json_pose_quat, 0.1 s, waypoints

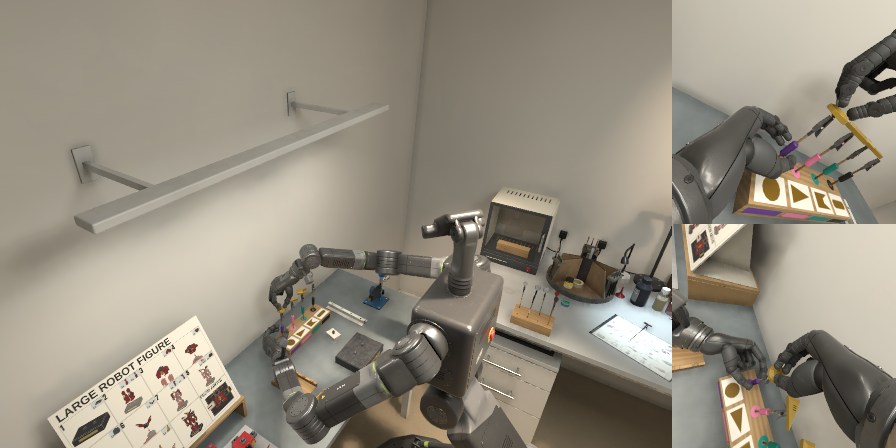R 608 78 961, 3 3 -100, 69 73 4, 5, tips 15 37 124, 24 56 125, 6 56 125, -10 40 66, -21 39 60. L 610 88 845, 29 -94 -16, -96 -29 -3, 22, tips 15 -28 125, 23 -66 126, 6 -66 126, -10 -40 66, -22 -39 60. Base. Camera -230 941 1961, 50 -72 -48, -82 -57 0
{"right": {"position": [0.608, 0.078, 0.961], "rotation": [0.008, 0.369, 0.929, 0.020], "gripper": 0.005, "thumb": [0.015, 0.037, 0.124], "index": [0.024, 0.056, 0.125], "middle": [0.006, 0.056, 0.125], "ring": [-0.010, 0.040, 0.066], "little": [-0.021, 0.039, 0.060]}, "left": {"position": [0.610, 0.088, 0.845], "rotation": [0.379, 0.604, -0.462, 0.527], "gripper": 0.022, "thumb": [0.015, -0.028, 0.125], "index": [0.023, -0.066, 0.126], "middle": [0.006, -0.066, 0.126], "ring": [-0.010, -0.040, 0.066], "little": [-0.022, -0.039, 0.060]}, "base": [0.000, 0.000, 0.000]}

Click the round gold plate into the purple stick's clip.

{"right": {"position": [0.605, 0.077, 0.940], "middle": [0.006, 0.057, 0.126]}, "left": {"position": [0.610, 0.089, 0.845], "rotation": [0.381, 0.604, -0.460, 0.527], "index": [0.023, -0.066, 0.125], "little": [-0.021, -0.038, 0.059]}, "base": [0.000, 0.001, 0.000]}
